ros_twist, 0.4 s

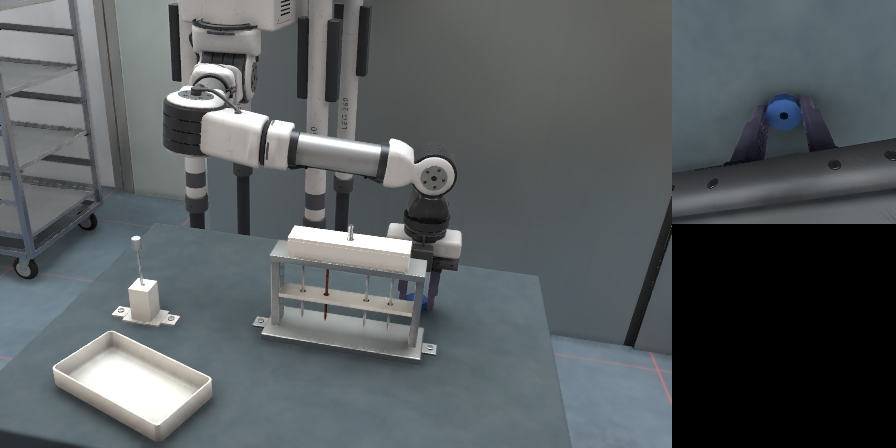R 544 471 16, 0 1 -100, -12 99 1, 33. Base. Camera 1385 561 562, -86 -24 -45, -29 96 5

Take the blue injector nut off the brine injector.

twist: {linear: {x: 0.000, y: 0.000, z: -0.002}, angular: {x: 0.00, y: 0.00, z: -0.01}}
gripper: {position: 0.056}
cmd_vel: {linear: {x: 0.000, y: 0.000}, angular: {z: 0.000}}
